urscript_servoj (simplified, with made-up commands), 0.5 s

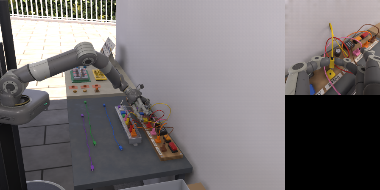R joints -19 63 40 88 89 -80 58, 712 393 111, 82 -16 -56, -19 -98 0, 9, tips 0 -19 157, 30 95 176, 0 14 160, -30 98 175. Torso joints 772. Base. Camera 910 -1108 863, -15 91 -39, 98 19 6
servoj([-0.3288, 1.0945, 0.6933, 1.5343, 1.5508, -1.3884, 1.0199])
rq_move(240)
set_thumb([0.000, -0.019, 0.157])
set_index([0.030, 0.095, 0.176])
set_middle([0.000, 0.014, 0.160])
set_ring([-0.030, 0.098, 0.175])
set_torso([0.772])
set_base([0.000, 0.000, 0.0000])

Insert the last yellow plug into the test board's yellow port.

servoj([-0.3483, 1.1526, 0.6696, 1.5052, 1.5090, -1.3775, 1.0501])
rq_move(255)
set_thumb([0.000, -0.014, 0.155])
set_middle([0.000, 0.006, 0.156])
